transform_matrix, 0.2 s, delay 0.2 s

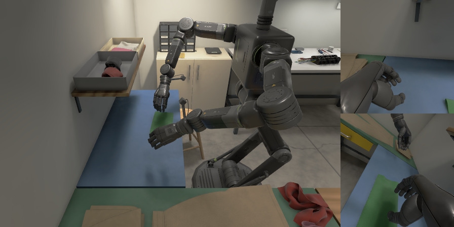R 460 -10 892, 5 20 -98, 25 95 21, 46, tips 15 16 125, 21 77 125, 4 78 126, -13 78 122, -28 80 110. L 484 308 932, 35 -47 -81, -89 -44 -12, 26, tips 15 -27 124, 21 -67 125, 4 -68 125, -13 -68 121, -28 -70 109. Base. Camera 430 1033 1538, -1 -84 -55, -100 1 0
right matrix: -0.968 0.247 0.048 0.460 0.252 0.947 0.200 -0.010 0.004 0.206 -0.979 0.892; gripper: 0.046; thumb: 0.015 0.016 0.125; index: 0.021 0.077 0.125; middle: 0.004 0.078 0.126; ring: -0.013 0.078 0.122; little: -0.028 0.080 0.110
left matrix: 0.301 -0.888 0.348 0.484 -0.761 -0.444 -0.474 0.308 0.575 -0.122 -0.809 0.932; gripper: 0.026; thumb: 0.015 -0.027 0.124; index: 0.021 -0.067 0.125; middle: 0.004 -0.068 0.125; ring: -0.013 -0.068 0.121; little: -0.028 -0.070 0.109
base: 0.000 0.000 0.000

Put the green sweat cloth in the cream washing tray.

right matrix: -0.994 0.112 0.006 0.462 0.113 0.990 0.081 0.013 0.003 0.081 -0.997 0.862; gripper: 0.048; index: 0.021 0.078 0.125; little: -0.028 0.081 0.109
left index: 0.021 -0.068 0.125; middle: 0.004 -0.067 0.125; little: -0.028 -0.069 0.109
